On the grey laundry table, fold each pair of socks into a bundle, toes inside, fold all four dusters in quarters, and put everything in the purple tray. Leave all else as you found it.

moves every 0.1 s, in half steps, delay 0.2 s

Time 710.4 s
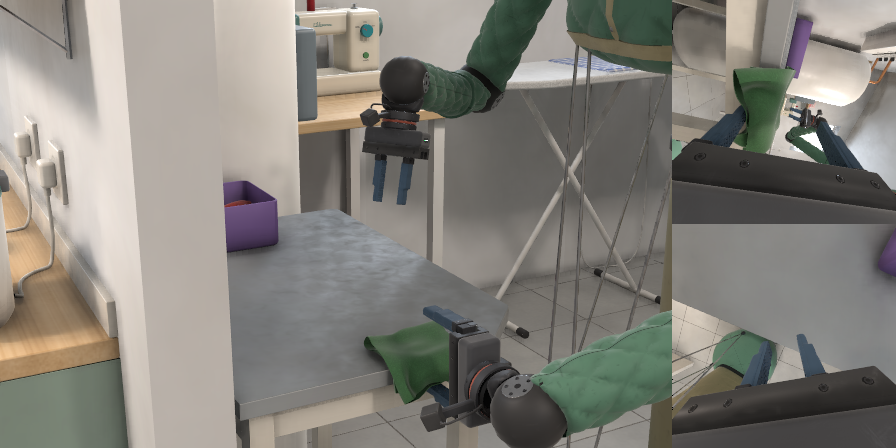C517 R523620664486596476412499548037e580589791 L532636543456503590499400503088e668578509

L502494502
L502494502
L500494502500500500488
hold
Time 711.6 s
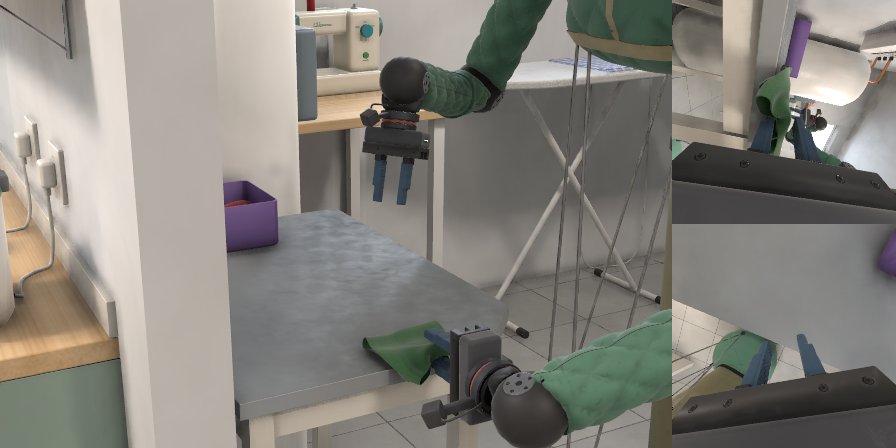C517 R523620664486596476412499548037e580589791 L532635543456503590499400503025e668578509

L500508502500500500492
L500508502
L502506504
L502504504
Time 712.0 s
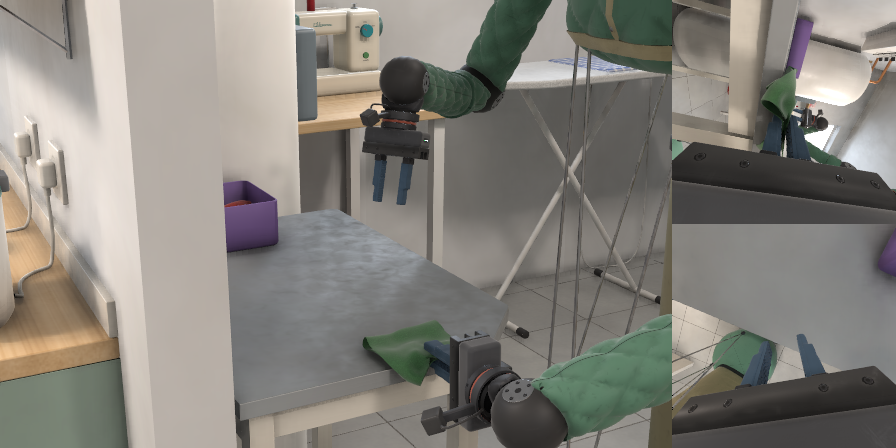C517 R523620664486596476412499548037e580589791 L532637543456503590499400503008e668579510

L502502502
hold
hold
L500498502
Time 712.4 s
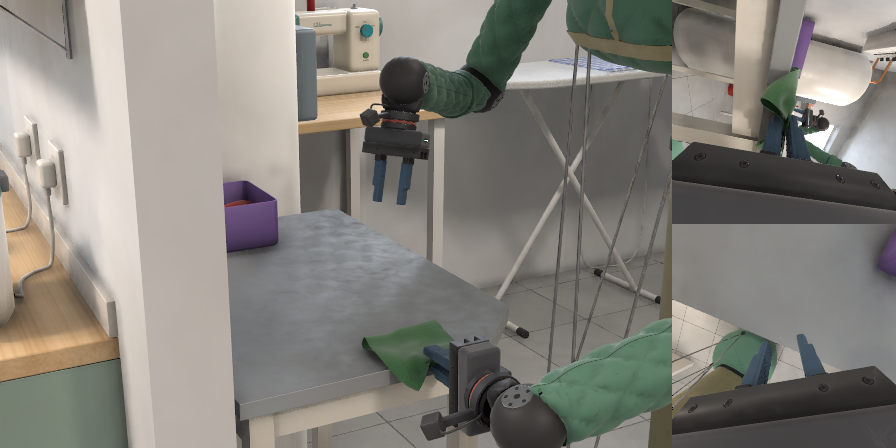C517 R523620664486596476412499548037e580589791 L532639544456503590499400503008e667580511

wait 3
L502492502500500500504
L502488502500500500516
L502488500
L502490500
